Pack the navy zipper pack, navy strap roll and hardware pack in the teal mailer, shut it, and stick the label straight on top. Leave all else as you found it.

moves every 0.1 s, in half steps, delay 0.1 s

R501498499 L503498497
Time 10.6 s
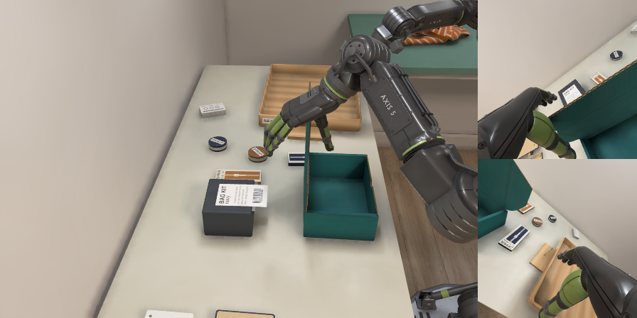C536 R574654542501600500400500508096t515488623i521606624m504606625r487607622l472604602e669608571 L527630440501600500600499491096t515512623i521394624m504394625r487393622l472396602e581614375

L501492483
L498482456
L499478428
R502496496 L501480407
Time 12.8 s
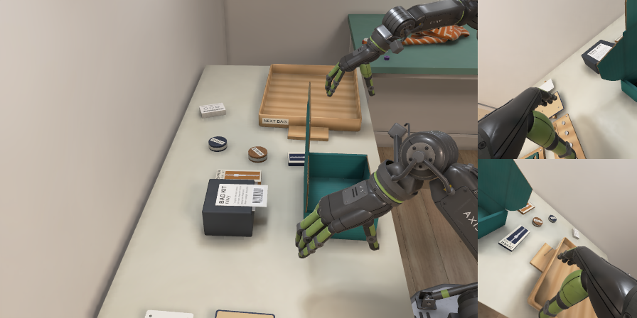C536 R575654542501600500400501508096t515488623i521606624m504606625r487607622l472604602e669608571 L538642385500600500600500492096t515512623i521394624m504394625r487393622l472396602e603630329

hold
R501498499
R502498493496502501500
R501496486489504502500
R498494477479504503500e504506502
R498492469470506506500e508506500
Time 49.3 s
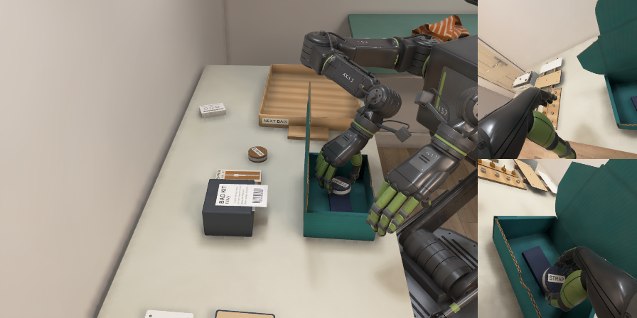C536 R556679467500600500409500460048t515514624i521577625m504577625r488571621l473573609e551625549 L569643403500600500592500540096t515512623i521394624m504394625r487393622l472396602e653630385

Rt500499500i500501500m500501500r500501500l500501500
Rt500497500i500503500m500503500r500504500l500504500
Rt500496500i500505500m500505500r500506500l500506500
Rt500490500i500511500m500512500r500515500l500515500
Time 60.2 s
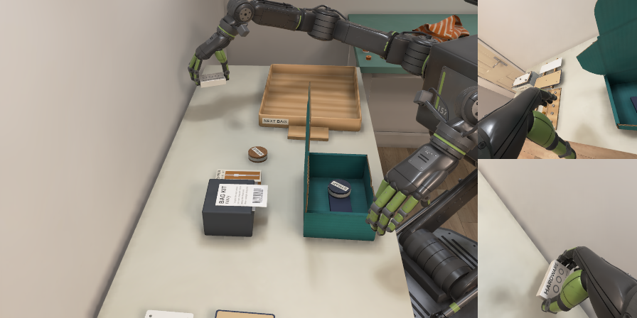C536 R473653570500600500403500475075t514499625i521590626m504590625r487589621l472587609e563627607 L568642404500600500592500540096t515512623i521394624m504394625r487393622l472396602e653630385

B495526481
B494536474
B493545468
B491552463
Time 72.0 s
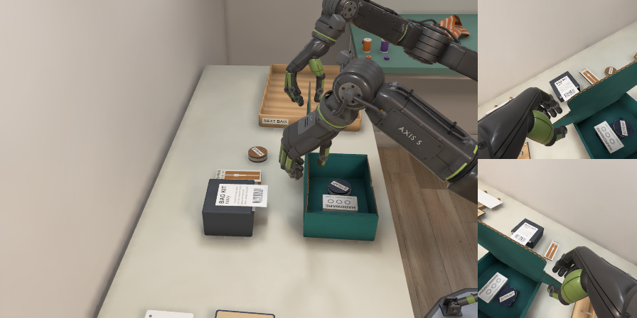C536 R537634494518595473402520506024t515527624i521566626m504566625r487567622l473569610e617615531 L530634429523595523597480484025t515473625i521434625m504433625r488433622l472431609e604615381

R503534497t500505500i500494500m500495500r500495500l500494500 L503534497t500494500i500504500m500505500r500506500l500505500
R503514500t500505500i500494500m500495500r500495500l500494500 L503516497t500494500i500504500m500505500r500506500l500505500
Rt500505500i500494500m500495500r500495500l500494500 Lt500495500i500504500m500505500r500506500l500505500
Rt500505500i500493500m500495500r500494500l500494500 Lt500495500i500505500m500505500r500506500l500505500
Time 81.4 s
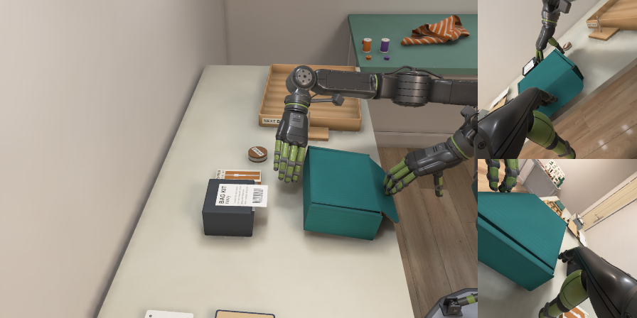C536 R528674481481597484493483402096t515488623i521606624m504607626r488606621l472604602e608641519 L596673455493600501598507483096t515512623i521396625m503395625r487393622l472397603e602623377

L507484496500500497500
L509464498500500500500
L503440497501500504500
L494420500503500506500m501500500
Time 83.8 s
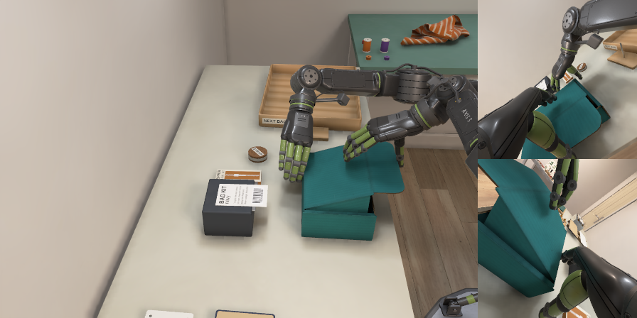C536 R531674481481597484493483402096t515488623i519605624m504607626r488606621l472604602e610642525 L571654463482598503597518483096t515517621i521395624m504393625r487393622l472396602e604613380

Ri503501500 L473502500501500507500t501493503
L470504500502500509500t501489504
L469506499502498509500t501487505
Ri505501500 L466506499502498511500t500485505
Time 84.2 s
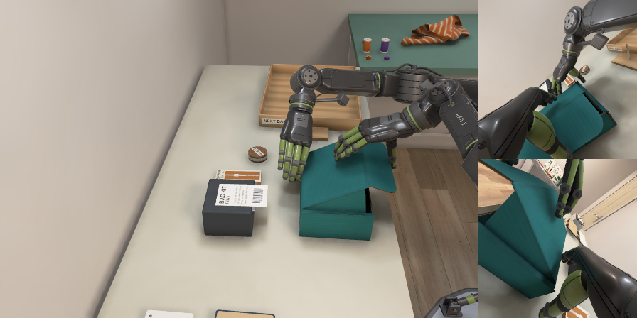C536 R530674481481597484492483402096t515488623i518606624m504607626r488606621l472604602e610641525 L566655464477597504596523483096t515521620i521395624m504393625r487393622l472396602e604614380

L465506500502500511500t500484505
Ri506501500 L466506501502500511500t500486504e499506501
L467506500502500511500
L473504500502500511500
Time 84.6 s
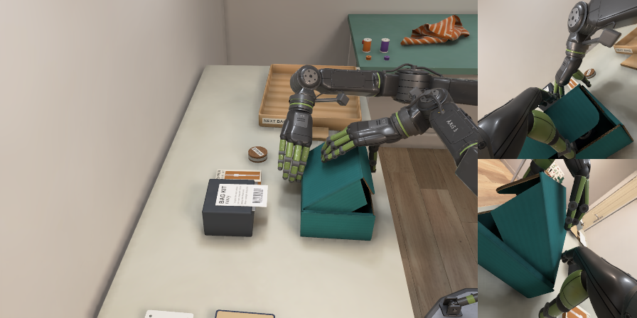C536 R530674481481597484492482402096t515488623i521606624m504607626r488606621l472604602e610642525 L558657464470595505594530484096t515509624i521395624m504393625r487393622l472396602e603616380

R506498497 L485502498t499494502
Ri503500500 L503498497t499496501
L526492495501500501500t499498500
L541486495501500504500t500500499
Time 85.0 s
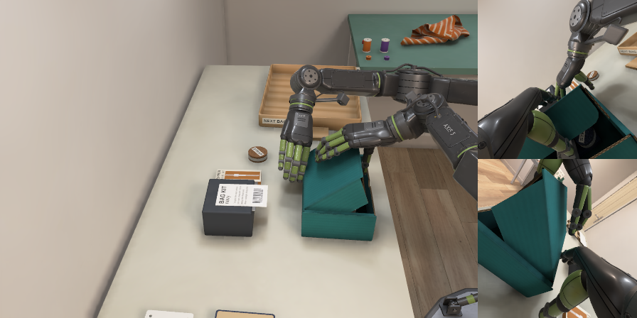C536 R531674481481597484493482402096t515488623i523606624m504607626r488606621l472604602e610642525 L556658464466594505593534484096t515506625i521395624m504393625r487393622l472396602e603617380

Ri501501500 L547482492t500502499
L548478493500500503500t500503500
L548474493t500503500e507476499
Ri499500500 L543468496500500503500t501502500
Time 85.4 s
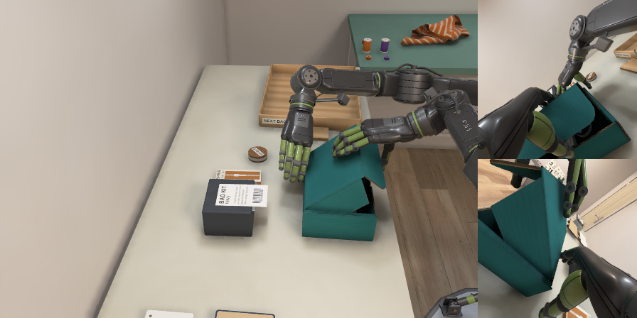C536 R531674481481597484493482402096t515488623i523606624m504607626r488606621l472604602e610642525 L566654463464593506592537484096t514509624i521395624m504393625r487393622l472396602e604615379

L530456497501500504500t501502499
L514448498501500504500t500502499
Ri499500500 L493446498501500504500
L480452499500500506500
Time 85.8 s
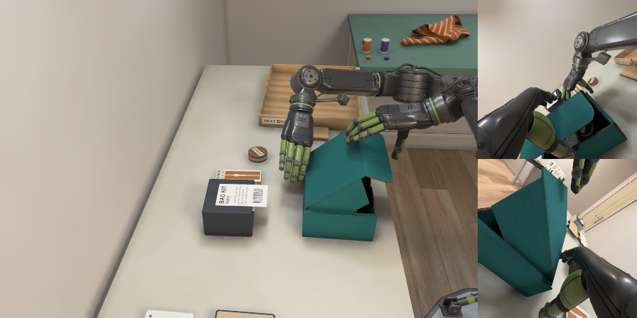C536 R531674481481597484493483402096t515488623i522606624m504607626r488606621l472604602e610642525 L570643463461592507590540485096t515512623i521395624m504393625r487393622l472396602e606608379

L473466500501500504500
L474482502e503494500
L486492499501500501500
hold
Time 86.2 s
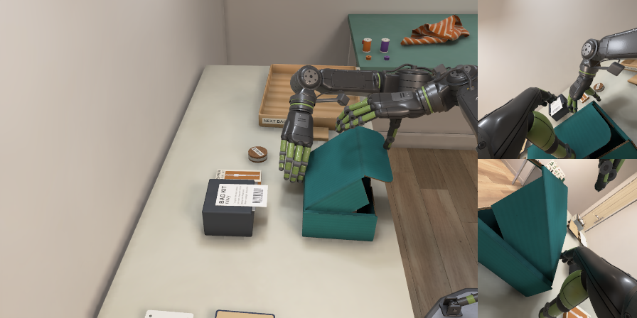C536 R531674481481597484493483402096t515488623i521606624m504607626r488606621l472604602e610642525 L564639463459591507590542485096t515512623i521395624m504393625r487393622l472396602e606607379

hold
hold
hold
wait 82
R507498499500502500500 L487498498500502500500
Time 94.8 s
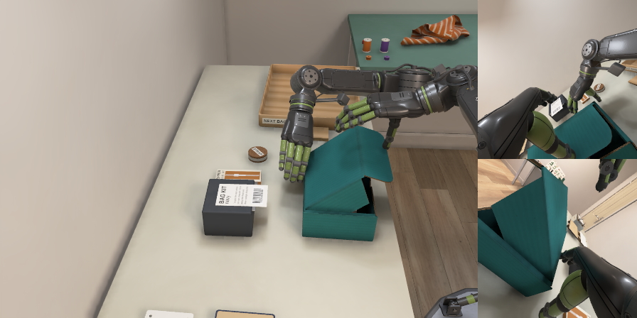C536 R531674481481597484493483402096t515488623i521606624m504607626r488606621l472604602e610642525 L565638463459591507589542485096t515512623i521395624m504393625r487393622l472396602e607606379

R513498499500506500500 L476502498500504500500
R511498500 L476510498500504500500
L485518498
L490522498
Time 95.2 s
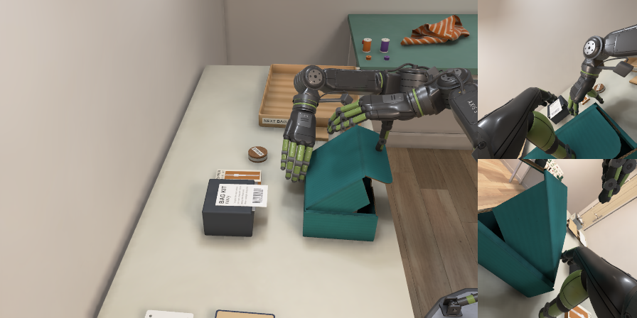C536 R532674481481597485491482402096t515488623i520606624m504607626r488606621l472604602e612643528 L560640464459591508589542483096t515514622i521395624m504393625r487393622l472396602e606608378

R503498497 L490526498500500503500t500498501
Ri501499500 L490526498
L490526498501500504500t500496501
L496526498503500506500
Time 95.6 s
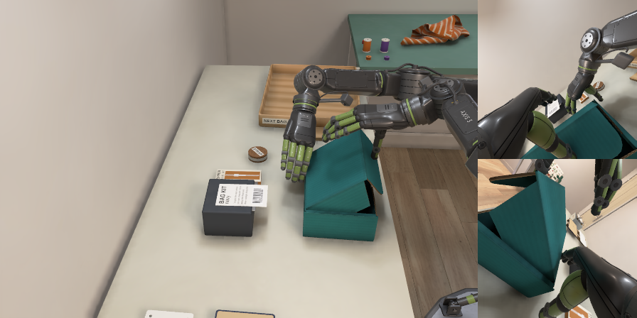C536 R532674481481597485490483402096t515488623i520605624m504607626r488606621l472604602e612643529 L558647464458590508589543483096t516516622i521395624m504393625r487393622l472396602e604613378

L503528497501500507500t500494502e496512498
L506526497t500494502e497510500
Ri502502500 L506526497501500504500t500493502e496514498
L506530497e496516498
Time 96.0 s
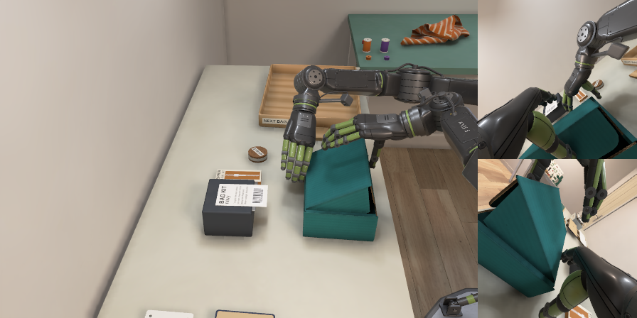C536 R532674481481597485490483402096t515488623i520605624m504607626r488606621l472604602e612643529 L558652464455589508587545483096t515515622i521395624m504393625r487393622l472396602e604614378

L506528497t500493502
L506528497500500503500t499493502
L503526497t499492502
L501516499
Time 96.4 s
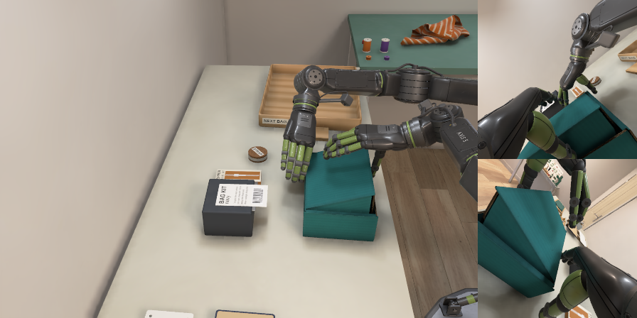C536 R532674481481597484490482402096t515488623i521606624m504607626r488606621l472604602e612643528 L559659464455589509587546483096t515513623i521395624m504393625r487393622l472396602e603619378

hold
Lt500494501
Ri502499500 Lt500496500
hold
Ri503500500
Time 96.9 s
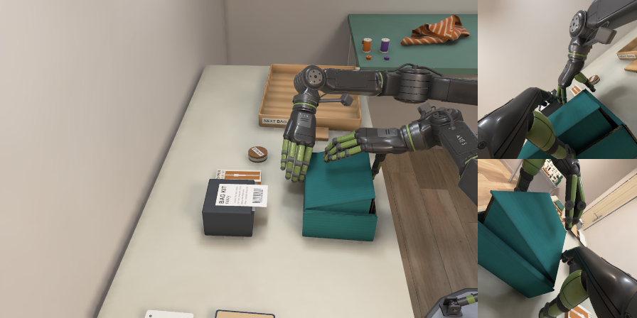C536 R532674481481597485490482402096t515488623i520605624m504607626r488606621l472604602e612643528 L560660464455589509587546483096t515512622i521395624m504393625r487393622l472396602e603619378

Ri503502499 Lt500496501
Ri503501499
Ri503500500
Ri502499501 L500498497
Ri502498501 Lt501495501
Ri502496501
hold
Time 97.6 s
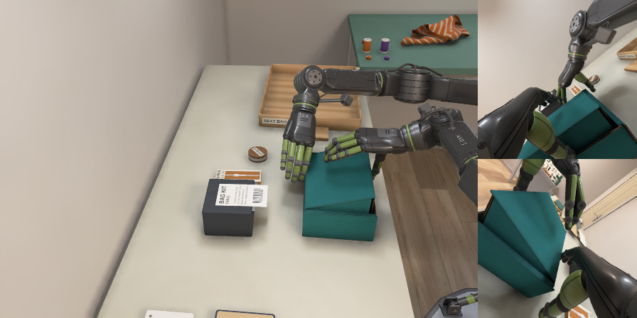C536 R532674481481597485490482402096t515488623i521602625m504607626r488606621l472604602e612643528 L560660464455589509587546483096t515511622i521395624m504393625r487393622l472396602e603619378

Ri502497501
Ri502496501
hold
Ri502496501
Ri502496501
hold
Ri502496501
Ri502496501
Ri502496501 Lt501497501
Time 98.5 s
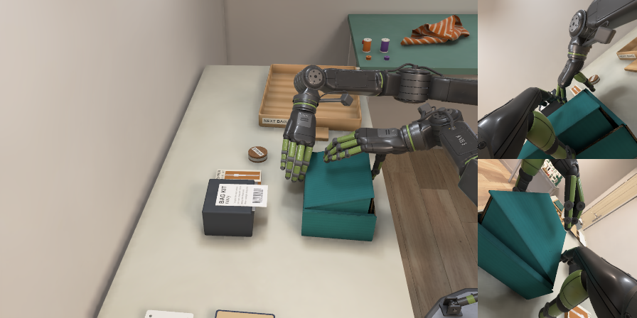C536 R532674481481597484490482402096t515488623i521596626m504607626r488606621l472604602e612643528 L560660463455589509587546483096t515511622i521395624m504393625r487393622l472396602e603619378

Ri502496501
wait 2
Lt500496501
Ri502498501
hold
Ri502498500
Ri502498500
Ri502499500
Ri502499501
hold
Ri502498500
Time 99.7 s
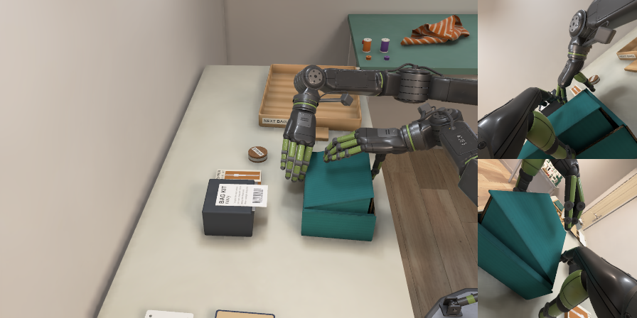C536 R532674481481597484490482402096t515488623i521598626m504607626r488606621l472604602e612643528 L560660464455589509587546483096t515511622i521395624m504393625r487393622l472396602e603619378

Ri502498500
Ri502499500
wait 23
Ri502498500
hold
Ri502498501
Ri502497501
hold
Ri502498500
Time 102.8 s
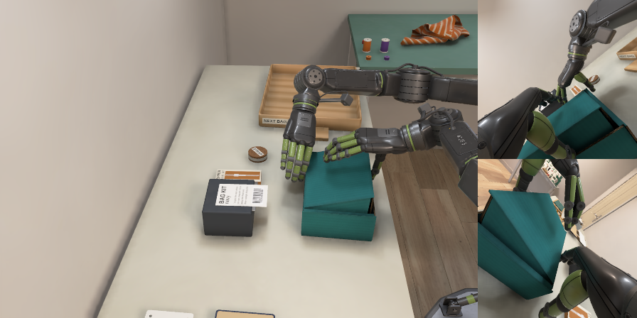C536 R532674481481597484490482402096t515488623i521596626m504607626r488606621l472604602e612643528 L560660464455589509587546483096t515511622i521395624m504393625r487393622l472396602e603619378

hold
Ri502498501
Ri502499500
hold
Ri502499500
Ri502497501
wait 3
Ri502498501
L500498497t500490503i500504501m500505500r500505500l500503502
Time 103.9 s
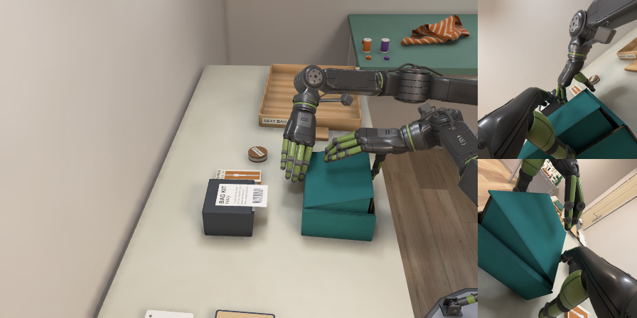C536 R532674481481597484490482402096t515488623i521595627m504607626r488606621l472604602e612643528 L560660463455589509587546483096t515511622i521395624m504393625r487393622l472396602e603619378

Ri502499500 L514492492t500492502i500512501m500512500r500512500l501509505
L530484486t500493502i500511500m500512500r500512500
Ri502499500 L529468473t499496501i501509499m500512500r500512500l501509504
R503496500i501499500 L522452458i501509499m500512500r500512500l500508503e512470459
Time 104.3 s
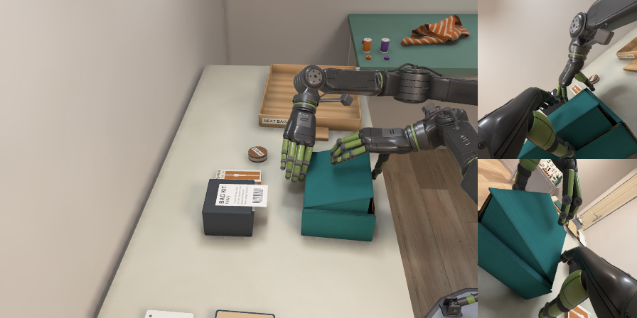C536 R532674481481597484490482402096t515488623i522595627m504607626r488606621l472604602e612643528 L562658462454589509587546483086t516506624i520407626m504404625r488404622l472403606e603618377

R500476500 L515450451i500512500m499512500r500512500l500509502e515470451
R499452501503502500500i499499500 L511456449i500513500m499512500r500512500l500513501e515478451
R510432496509504495500i499508499 L506466451501500501500i500512500m500512500r500512500l500512500e515486451
R527422486517506492500i499511498 L502472449501498504500i500512500m500512500r500512500l500511500e515490451
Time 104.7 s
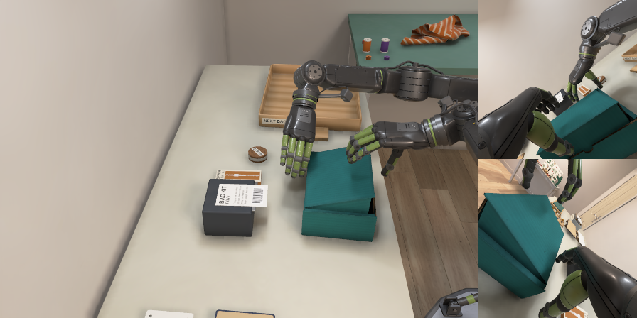C536 R532669482481597485490483402096t515488623i522594627m504607626r488606621l472604602e612640528 L566649453454588509587547483071t515505625i521420625m504419625r488419622l473416609e606613367

R543430476525506488500 L499480449t500496501i500501500m500499500r500504500l500505500e515498454
R555440471527504486500 L498484450500498503500t500482501i500504499m500500499r500502500l500504500e515502454
R565450467527502486500 L498488453501498504500t500492500i500503500m500504500r500502500l500503500e516502455
R575458469525502488500i500501500 L496490452501498504500t500494499m500504500e517502457
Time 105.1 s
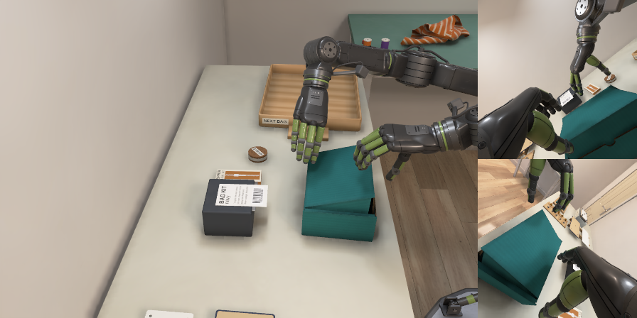C536 R541655478489599502486500401096t515488623i521605625m504607626r488606621l472604602e612629528 L565644442452587509586549484058t515499626i521428625m504425625r488428622l473426609e609611356

R586474475516502491500 L495492453501498504500t500495499m500504501
R590490482 L492492456501498504500t500491499m500502500
R574516489 L485494460500496506500t500488500
R553538492 L476494462500496506500t500486500
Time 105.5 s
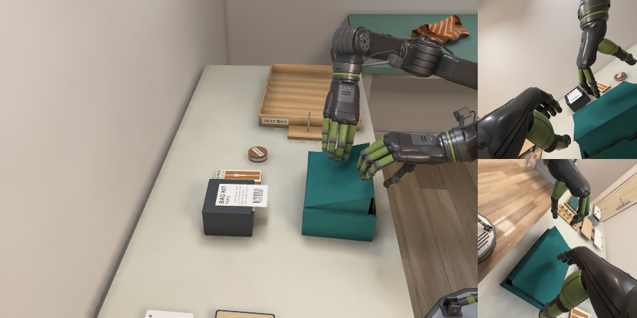C536 R560649473495599515485514402096t515488623i521604625m504607626r488606621l472604602e617626536 L563643431448585509584553486041t515487624i521432625m504431625r488431622l473429609e614613345

R531548496 L466498472500498506500t501486498i500507498m500504499
R519548497 L460500483501498507500t500496500i499500500m500501500
R513546496501500499500e509516513 L455500495t500492499i500503500m500502500e496506504
R511542498 L455502504501498504500t499501501i500496501m500498501e491504514
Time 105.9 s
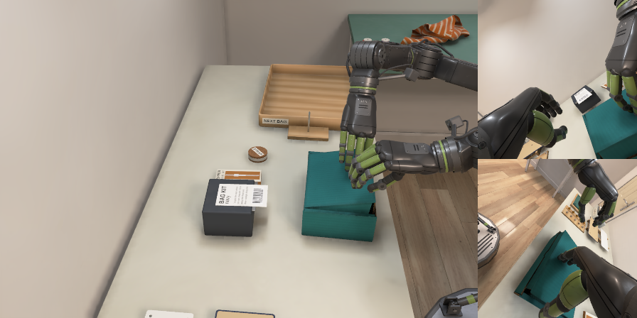C536 R566659472495599514485513402096t515488623i521604625m504606626r488606621l472604602e619631540 L556642426444583508582556488025t516474624i521435624m504433625r488431622l473429609e615616342

R510526499 L456502511501498507500e486508521
R503506500t500508502i500496501m500495500r500495500l500497502 L456506514501498507500
R496476501t500518502i500488501m501488500r500488500l501491505 L456504514501498504500
R486448502500500500500t500516501i500490500r500488500 L456506514501498504500
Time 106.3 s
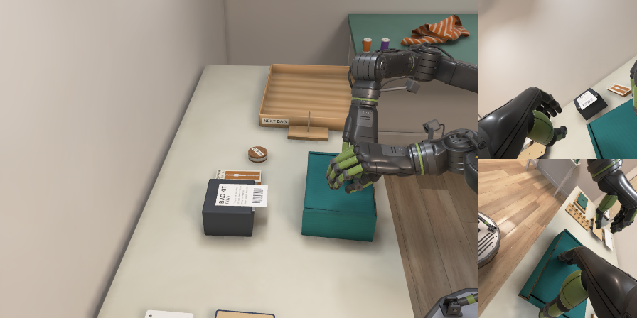C536 R568664472495599515485514402095t515492624i521600626m504604625r488603622l472602603e620632541 L544644428441580507580560490028t515474625i521432625m504432626r488431622l473429609e611618347

R464432506489500502500t500511500i500493499m500488500r500488500l501491504 L457506518501498507500
R442432510476498506500t500510500i500493499m500488500r500488500l500492503 L458510522501498507500e482510536
R427446515468496510500t500513500i500489500m500488500r499488500l500491502 L456512527501498507500
R424462515466496510500t500512500i500489500m500488500r499488500l500487501 L458514528501498507500
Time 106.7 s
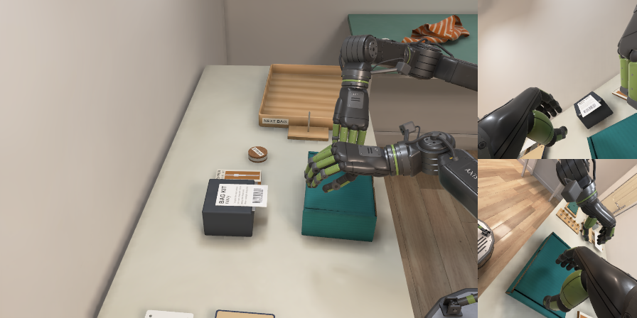C536 R557650473492600502485501401062t515510625i521588626m504587625r488586622l473590609e617629536 L534646432438578507577563491028t515474625i521432625m504432626r488431622l473429609e607620354

R436476513470498509500t500509500i500489500m500488500r500489500l500488500 L461518531501498507500
R450482508477498508500t500502500i500495500m500495500r500495500l500491500 L463520534501498507500
R473488503486498505500t500502500i500494500m500495500r500496500 L467520538501498507500
R493494501t500502499i500497499m500498499 L467522538501498507500e485516555
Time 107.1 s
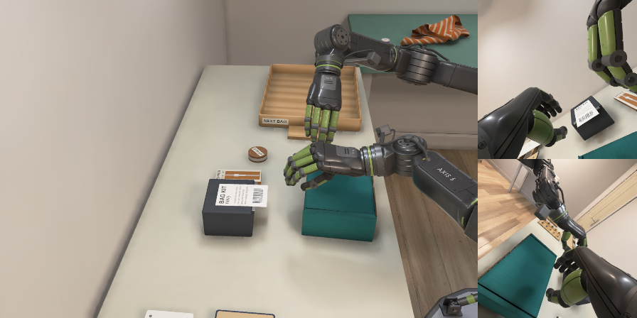C536 R545646475488598483488481403041t515520625i521576626m504575625r487575622l473577609e614631532 L526650438434575506575566493028t515474625i521431625m504432626r488431622l473429609e604624361

Rt501514497i500492499m500495499 L469526534500498506500e487520553
Rt500505499i500497500m500499500 L472530529500498506500e490528545
Rt501512498i500493499m500496500 L476536522e493528537
Rt499493502i500503501m500501501 L481538512
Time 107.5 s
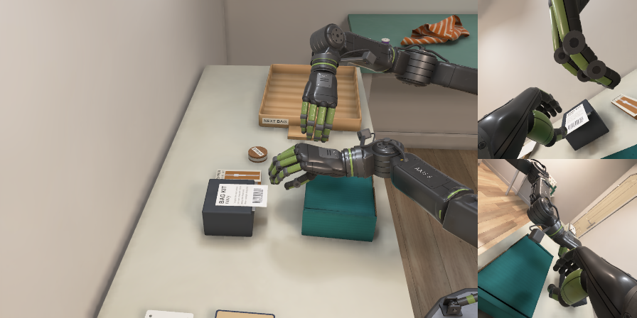C536 R543645475487597480488479403027t516528623i521570625m504572625r487573622l473575610e614632532 L517658447431572505572569494028t515474625i521431625m504432626r488431622l473429609e601630374

L491524505501500501500
R503496497t499491501 L499508501
Ri500501500
hold
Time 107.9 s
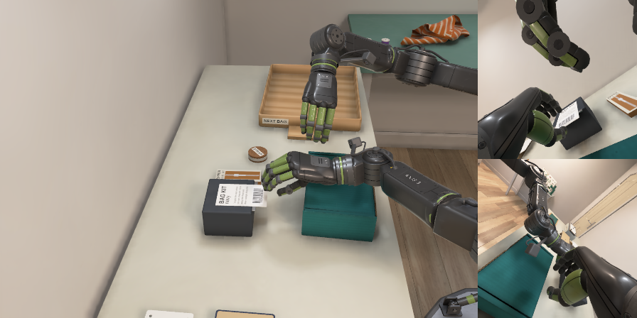C536 R543645475487597481488479403035t515522624i521572626m504572626r487573622l473575610e614632532 L515662449431572505572569494028t515474625i521431625m504432626r488431622l473429609e601633376

R501498499 L502498496
R498498504 L496510498
R497498511 L490522498
R494496517 L486522499
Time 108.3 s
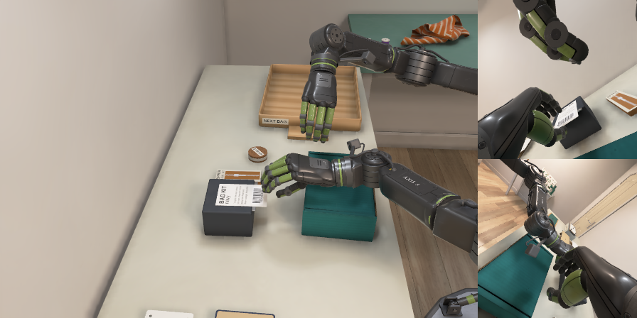C536 R543645477487597481488479403036t514521624i521572626m504572626r487573622l473575610e614631532 L514665448431572505572569494028t515474625i521431625m504432626r488431622l473429609e601635377

R492496515 L483516499
R497496508 L480508499
L482504498
L490500498
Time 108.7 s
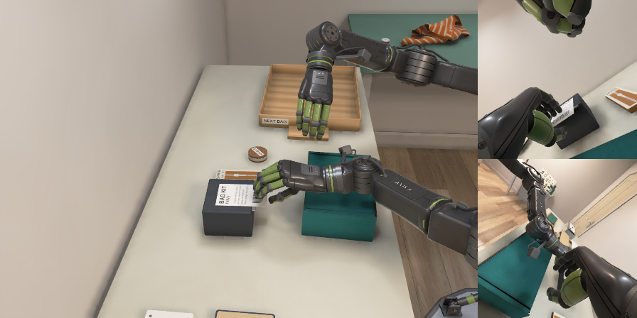C536 R542645479487597481488479403036t514521624i521572626m504572626r487573622l473575610e613631531 L510668449431572505572569494028t515474625i521431625m504432626r488431622l473429609e601637379

R503498497
hold
Lt500494500i500505500m500506500r500505500l499504500
L501498499
Lt500494500i500505500m500506500r500505500l500505500
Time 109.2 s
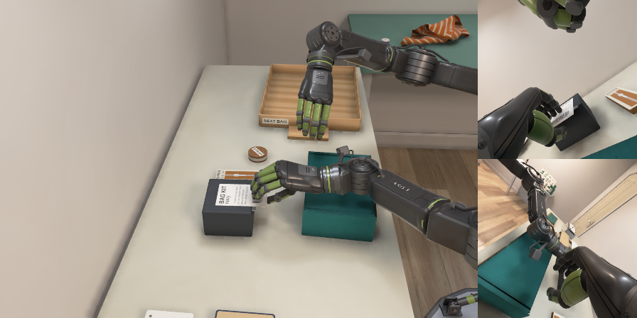C536 R542645479487597481488479403036t514521624i521572626m504572626r487573622l473575610e613631531 L509668449431572505572569494023t515472625i521434626m504435626r488434622l472431609e600638380

Lt500495500i500505500m500506500r500505500l500506500
Lt500495500i500505500m500506500r500505500l500506500
Lt500495500i500506500m500506500r500505500l500506500
Lt500495500i500506500m500501500r500505500l500506500
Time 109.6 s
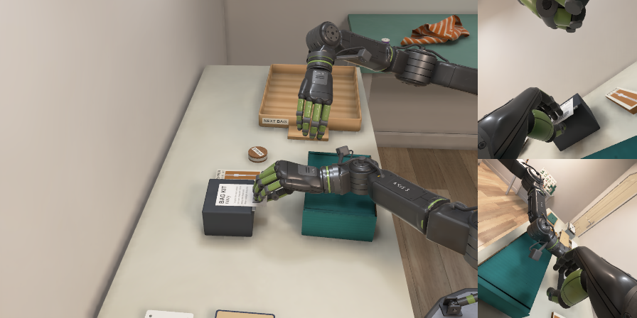C536 R542645479487597481488479403036t514521624i521572626m504572626r487573622l473575610e613631531 L509668449431572505572569494011t515466625i521440626m504441626r488439622l472437609e600638380

Lt500493500i500506500m500501499r500505500l500506500
Lt501497499i500503500m500503499r500506500l500507500
Lt501492497i500504498m500504498r500506500
Lt502490496i500505497m500505498
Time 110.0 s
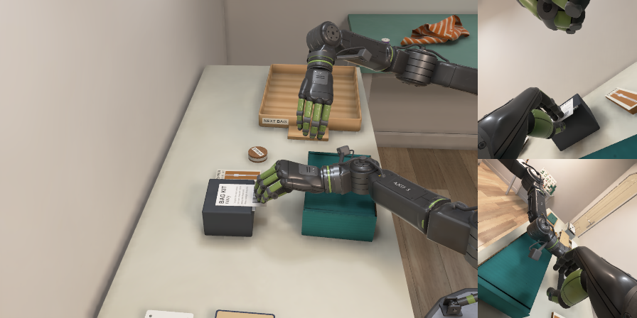C536 R542645479487597481488479403036t514521624i521572626m504572626r487573622l473575610e613631531 L509668449431572505572570494007t514465626i521444626m504442626r488446622l472445610e600638380

Li500504498m500504499r500502499
Lt501491497r500502499
hold
Lt501492498i499504499m501504499
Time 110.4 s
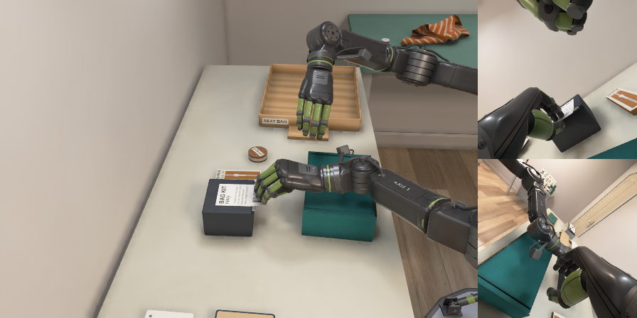C536 R542645479487597481488479403036t514521624i521572626m504572626r487573622l473575610e613631531 L509667449430571505571570494003t515462624i521445625m504444626r487447622l472447610e600637380

L501502499t501491497i499505498m501504498r501503499
L501490499t501489497
L501474499e500478503
Re501492501 L503460497t502489496i500507497m500504498r500503498
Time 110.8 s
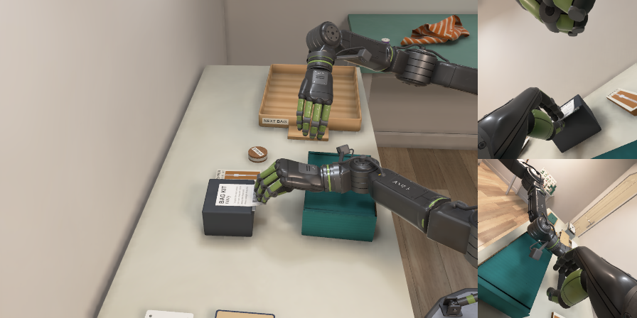C536 R542645479487597481488479403036t514521624i521572626m504572626r487573622l473575610e613631531 L509666449430572505571570494000t515460624i521446625m504445625r487448622l472447610e600637380

L507450499i500508497r500504498l500501500
L514446498t501492497m500504499r500501500
L519444497
L523440495
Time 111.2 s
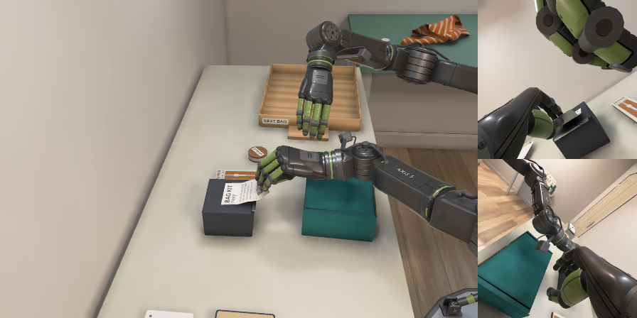C536 R542645479487597481488479403036t514521624i521572626m504572626r487573622l473575610e614630532 L510657449431572505572569494000t515457623i521447624m504446625r488451621l472448610e601630378

L533440494m500504498
L550450492501502504500e507470472
L567462490501502507500e509476462
L578478488501504510500e509484459
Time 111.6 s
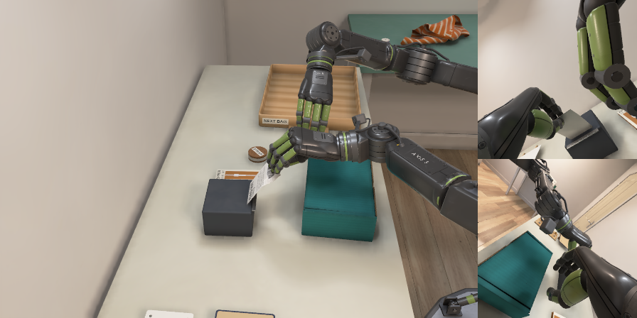C536 R542645479487597481488479403036t514521624i521572626m504572626r487573622l473575610e614630532 L517645448430571506571570494000t515458623i521447624m504446625r488451621l472448610e602624373

L584486488501504510500
L587494488501504510500
L588494489502504511500
L585498495502504511500e505498479
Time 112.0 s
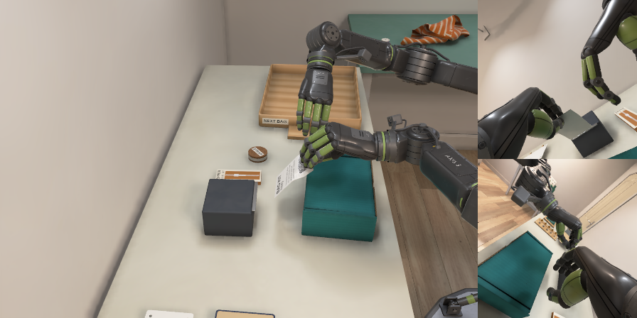C536 R542645479487597481488479403036t514521624i521572626m504572626r487573622l473575610e614630531 L537641446424564509564576492000t515458623i521447624m504446625r488451621l472448610e604622363

L579500506501506510500e502498496
L568502527500504508500e495500521
L553506546501502507500e488506546
L540508558501502507500e486508559
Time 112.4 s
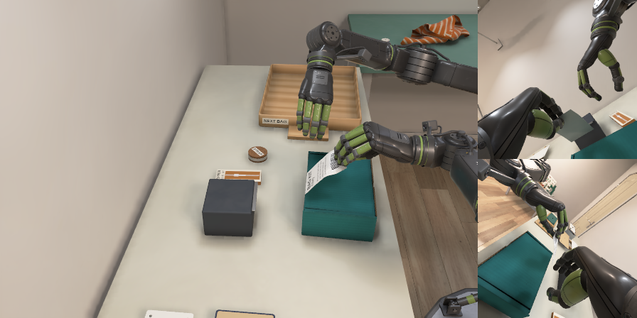C536 R542645479487597481488479403036t514521624i521572626m504572626r487573622l473575610e614630531 L551641448420559512558581491000t515458623i521447624m504446625r488451621l472448610e604622364

L530510559501502504500e489508562
L518506538500502503500
L508500512
hold
